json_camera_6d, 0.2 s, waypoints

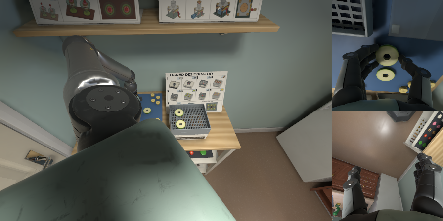R 515 256 210, 0 61 79, -53 -67 52, 126, tips 0 -75 145, 23 74 147, 0 74 147, -23 74 147. L -215 -6 959, 0 62 79, -5 -79 62, 52, tips 0 34 145, 23 -29 147, 0 -36 147, -23 -29 147. Base. Head 58 52. Camera 782, 0 -61 -79
{"right": {"position": [0.515, 0.256, 0.210], "rotation": [-0.846, 0.422, -0.327, -0.534, -0.668, 0.519], "gripper": 0.126, "thumb": [0.000, -0.075, 0.145], "index": [0.023, 0.074, 0.147], "middle": [0.000, 0.074, 0.147], "ring": [-0.023, 0.074, 0.147]}, "left": {"position": [-0.215, -0.006, 0.959], "rotation": [-0.999, 0.038, -0.028, -0.047, -0.787, 0.615], "gripper": 0.052, "thumb": [0.000, 0.034, 0.145], "index": [0.023, -0.029, 0.147], "middle": [0.000, -0.036, 0.147], "ring": [-0.023, -0.029, 0.147]}, "base": [0.000, 0.000, 0.000], "head": [1.008, 0.910]}

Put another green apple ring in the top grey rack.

{"right": {"position": [0.515, 0.256, 0.210], "rotation": [-0.846, 0.421, -0.328, -0.533, -0.668, 0.519], "gripper": 0.126, "thumb": [0.000, -0.075, 0.145], "index": [0.023, 0.074, 0.147], "middle": [0.000, 0.074, 0.147], "ring": [-0.023, 0.074, 0.147]}, "left": {"position": [-0.209, -0.019, 0.936], "rotation": [-0.999, 0.031, -0.023, -0.038, -0.786, 0.617], "gripper": 0.037, "thumb": [0.000, 0.032, 0.145], "index": [0.023, -0.029, 0.147], "middle": [0.000, -0.032, 0.147], "ring": [-0.023, -0.029, 0.147]}, "base": [0.000, 0.000, 0.000], "head": [1.007, 0.910]}
